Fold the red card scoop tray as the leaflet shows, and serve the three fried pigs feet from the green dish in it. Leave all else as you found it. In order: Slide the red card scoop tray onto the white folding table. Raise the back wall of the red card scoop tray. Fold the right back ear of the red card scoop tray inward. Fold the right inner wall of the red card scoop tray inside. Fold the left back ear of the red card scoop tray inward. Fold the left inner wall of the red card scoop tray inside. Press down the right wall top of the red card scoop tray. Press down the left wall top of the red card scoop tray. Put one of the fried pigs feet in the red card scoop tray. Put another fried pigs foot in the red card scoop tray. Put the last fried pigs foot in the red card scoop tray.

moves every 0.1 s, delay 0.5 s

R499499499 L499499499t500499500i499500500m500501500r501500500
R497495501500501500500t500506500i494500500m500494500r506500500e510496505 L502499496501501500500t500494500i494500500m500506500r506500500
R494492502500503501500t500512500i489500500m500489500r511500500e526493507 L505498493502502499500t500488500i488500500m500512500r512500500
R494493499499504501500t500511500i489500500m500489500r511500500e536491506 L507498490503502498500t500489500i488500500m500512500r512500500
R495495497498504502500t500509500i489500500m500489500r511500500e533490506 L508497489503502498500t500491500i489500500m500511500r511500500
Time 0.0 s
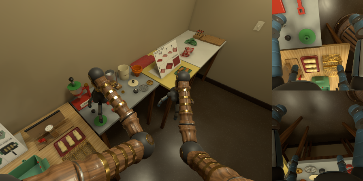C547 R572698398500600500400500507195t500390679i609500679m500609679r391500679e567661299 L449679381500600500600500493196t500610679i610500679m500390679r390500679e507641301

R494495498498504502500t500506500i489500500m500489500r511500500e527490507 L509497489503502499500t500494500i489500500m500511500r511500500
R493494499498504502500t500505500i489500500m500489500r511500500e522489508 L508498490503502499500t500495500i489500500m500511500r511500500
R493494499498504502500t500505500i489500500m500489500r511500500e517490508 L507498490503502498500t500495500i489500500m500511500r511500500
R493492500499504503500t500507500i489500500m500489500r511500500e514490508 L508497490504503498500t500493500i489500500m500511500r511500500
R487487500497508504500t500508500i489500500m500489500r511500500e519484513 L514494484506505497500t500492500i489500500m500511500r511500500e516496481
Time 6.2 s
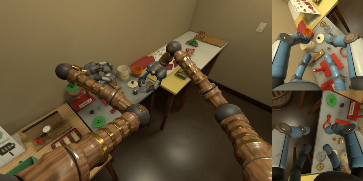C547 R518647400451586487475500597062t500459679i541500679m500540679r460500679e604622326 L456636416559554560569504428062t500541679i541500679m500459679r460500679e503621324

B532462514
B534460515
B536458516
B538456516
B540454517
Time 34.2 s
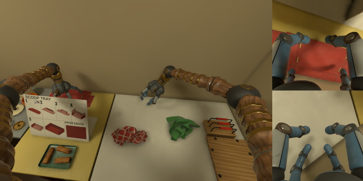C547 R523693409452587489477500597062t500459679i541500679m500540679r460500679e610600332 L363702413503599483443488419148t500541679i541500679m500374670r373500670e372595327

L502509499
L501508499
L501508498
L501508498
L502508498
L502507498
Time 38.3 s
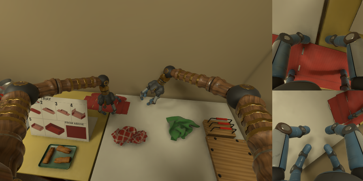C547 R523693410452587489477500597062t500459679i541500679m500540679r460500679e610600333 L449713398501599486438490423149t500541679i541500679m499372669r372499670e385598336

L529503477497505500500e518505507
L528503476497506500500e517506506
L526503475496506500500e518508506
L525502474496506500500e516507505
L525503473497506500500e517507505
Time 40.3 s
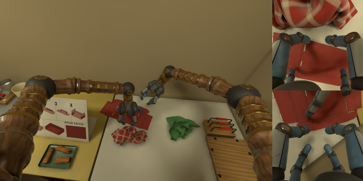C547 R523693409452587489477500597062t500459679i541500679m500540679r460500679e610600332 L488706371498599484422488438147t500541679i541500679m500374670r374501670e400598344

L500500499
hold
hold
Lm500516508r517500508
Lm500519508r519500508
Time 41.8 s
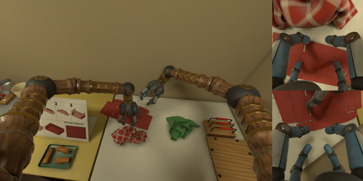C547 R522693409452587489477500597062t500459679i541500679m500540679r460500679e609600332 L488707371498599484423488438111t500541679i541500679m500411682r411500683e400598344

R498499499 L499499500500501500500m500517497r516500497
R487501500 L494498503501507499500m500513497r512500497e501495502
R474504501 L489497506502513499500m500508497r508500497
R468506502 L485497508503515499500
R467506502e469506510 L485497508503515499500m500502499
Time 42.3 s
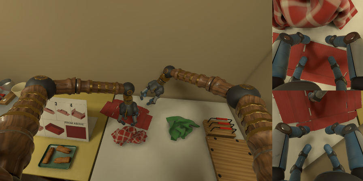C547 R522693409452587489477500597062t500459679i541500679m500540679r460500679e609600332 L488707371498599484423488438081t500541679i541500679m500441683r441500683e400598344

R467505502e469504509 L486497508503515499500
R468505501e469505508 L486497508503515499500
R469506502501501501500e469506507 L486497507502515499500
R469506502 L487497508502516499500
R469505502 L487497508503516499500
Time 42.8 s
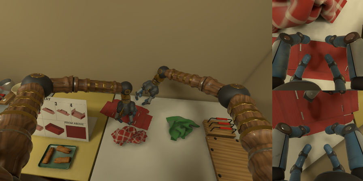C547 R511695411451587488477500597062t500459679i541500679m500540679r460500679e602601335 L483706374497599487412491453065t500541679i541500679m500457679r457500679e398595343

R471504502 L487497507503514499500
R483502500 L492498503502508500500
R495500498 L498499500
hold
R502499499500500500500 L502499499500500500500
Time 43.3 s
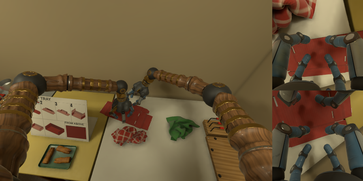C547 R494699412451586489478500597062t500459679i541500679m500540679r460500679e588603339 L475705379496600493402495481064t500541679i541500679m500457679r457500679e393591342

L501499499
R500499498
R501500500 L499501499t500498500i497500500m500504499r504500499
R501509507501500498500 L494512503t500497499i496500498m500505498r506500498
R501519513501500497500 L489522506t500489496i483500494m500517494r518500494e503512499
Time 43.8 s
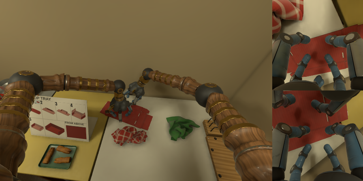C547 R488700413451586489478500598062t500459679i541500679m500540679r460500679e581605340 L473704381496600495400496491064t500541679i541500679m500457679r457500679e391590341

R500523511 L491523504t500500501i499500500m499500500r501500500
R500521505 L496517501t500493498i490500497m500510497r510500497
R501513499501501499500 L500514499t500504502i508500503m500494503r494500503
R501504496 L501513497r494500503
R499501493r496500502 L501512496m499491505r491499505
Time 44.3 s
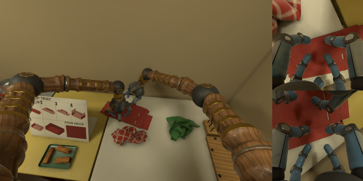C547 R487703416453587489478500597062t500459679i541500679m500540679r460500679e577606340 L470708382496600495400496491058t500539678i537500678m500461678r461500678e391591341

R496501492r495499502e499499501 Lt500505502i505500502m499490505r489498505
R494500491r495497502 Lt500505503m499488506r488498506
R493500490r495495502 Lt500506504m499486507r487497507
R494501491 Lm498484507r485497507
Rr499493501 L500513496t500508503m498483507r484497507
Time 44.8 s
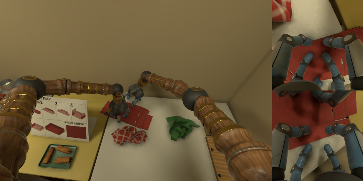C547 R487710418454588490478500598062t500459679i541500679m500540679r463501678e567610340 L469714385497600497400496491045t500534677i533500677m501469675r469501675e391595341

R496503494 Lm498481507r482496507
Rr501488501 L500513497498500500500t500509503m498480508r480496507
Rr502487501 Lt500509503m498478508r479496508
R496501495r502486501 Lt500509503m498477508r478496508
R496499495r503488501 Lt500509503m499475509r477495508
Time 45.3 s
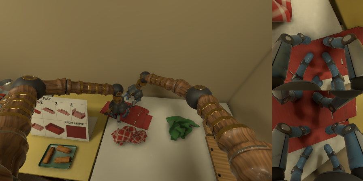C547 R486710416455589491478499598062t500459679i541500679m500540679r456508679e571608341 L469714385496600497400496491045t500534678i538500679m501470676r469501676e391595341

R496497494r504487500 Lt500509503m499474509r475495508
R497496494r506486500 Lm499472509r474496508
R497496494r508485498 Lm499471509r473496508
R498496494498500501500r511485497 Lt500507503m499470509r472497508
R499496494r513484496 Lt500506503m499469509r472497508
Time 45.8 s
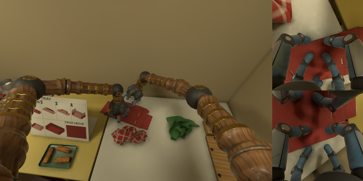C547 R486709416455589491478498598062t500459679i541500679m500540679r455507680e571608341 L469714385496600497400496491048t500537678i538500679m500469676r468501676e391595341

R499495494r514483495 Lm499468508r471498508
R500494494497501503500r515482495 Lt500505502m499467508r471498508
R501493494497501505500r516482494 Lm500466508
R501492493496501506500r517481494 Lt500504501r471499508
R501491493496501507500r518480493 Lt500503501m500466508
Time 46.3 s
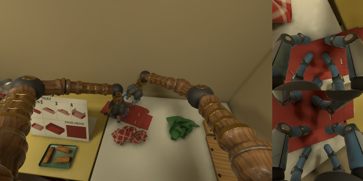C547 R486707416455589491477498597062t500459679i541500679m500540679r452507682e572607341 L469713385497600497400496491052t500540679i538500679m500468677r466499677e391595341

R501491494496501508500r506494498 Lr470500508
R502490495497500509500r494508503 Lt500501500m501467507
R501491495497500509500r491511504 Lt500499500m501467507
R501492493497500509500r493508502 Lt500499499m502467507r470501507
R501494492498500510500e510510495 Lt500498499r470502507
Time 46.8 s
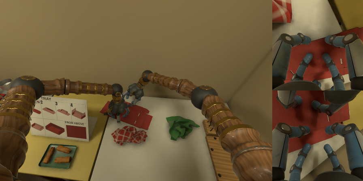C547 R486704414449585489477499597062t500459679i541500679m500540679r465492677e576608341 L469713385497600498400497491057t500541680i538500679m499464678r464498678e390595341

R501495493498500509500 Lt500497499
R501497495498500506500 Lt500497499m502467507r469502507
hold
Lm503467507r469502507
hold
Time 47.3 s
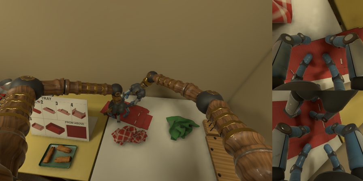C547 R486699411436575486478500598062t500459679i541500679m500540679r461499679e583613338 L469713385498600498400498491059t500541680i538500679m499463679r464498679e390595341

Lr468503506
hold
R501500501
hold
R501501501 Lm503467507
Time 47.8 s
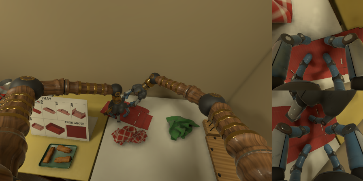C547 R486698410431570484478500598062t500459679i541500679m500540679r460500679e586615336 L469713385498600498400498491056t500538679i538500679m499462679r463499679e390595341

R501501500
hold
Lr472503506
R501502505501500496500 Lr473503506
R503505515503500488500
R503509520504500483500 Lr475503506
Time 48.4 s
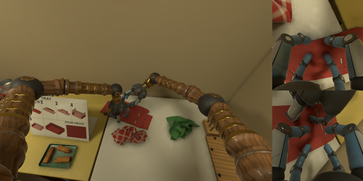C547 R486698410431570484478500598062t500459679i541500679m500540679r460500679e586615336 L469713385498600498400498491056t500538679i538500679m500462679r460499679e390595341

R502516519504500482500
R501521515504500485500 Lr477502506
R502524509503500491500
R502521503 Lm501470506r478502506
R502512499 Lr479503506
R500504496
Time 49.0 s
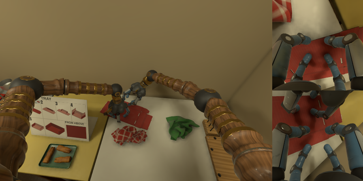C547 R487700415442580487478500598062t500459679i541500679m500540679r460500679e578610340 L469713385498600499400498491057t500538679i538500679m500461679r459500679e390595341

R497502492r497501502 Lm501471506r480502506
R494502490r496500502e504498501 Lr481502506
R492501487499500500500r496498502 Lm501472506r482502506
R491502487 Lm500472506
Rr500495502 Lr483502506
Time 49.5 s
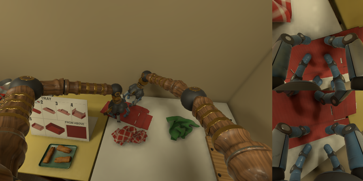C547 R488710420454588490478500597062t500459679i541500679m500540679r462500678e566610341 L469713385498600499400498491058t500538679i538500679m501460679r459500679e390595341

Rr502493501 Lm499473506
Rr503491501 Lr484502506
Rr504490501
R496505493r505488501 Lm499474506r485501506
R496504491r506487500 Lm498475506
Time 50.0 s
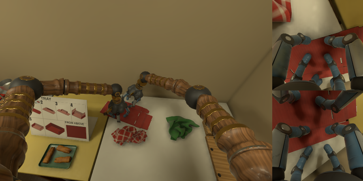C547 R486709416455589491478499598062t500459679i541500679m500540679r456508679e570608341 L469713386498600499400498491058t500538679i538500679m501460679r459500679e389595341

R496503490498500502500r506486500 Lr485501506
R496502489r507484499 Lm497476506r486501505
R496501490r509482499 Lr486500505
R496500491r510479498 Lm496477506
R496499492r512478497 Lm496478506r487500505
